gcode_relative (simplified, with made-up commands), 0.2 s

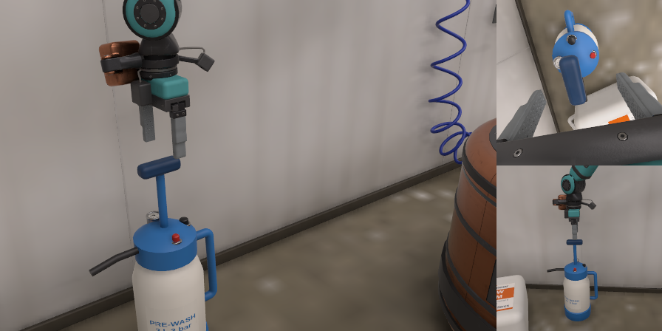R 853 180 482, 0 0 -100, -76 65 0, 90. Camera 570 961 811, 15 -90 -42, -99 -17 0

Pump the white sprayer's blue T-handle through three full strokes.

G91 G1 X5.9 Y-1.4 Z-26.9 A-0.2 B0.0 C-0.6 S54.0
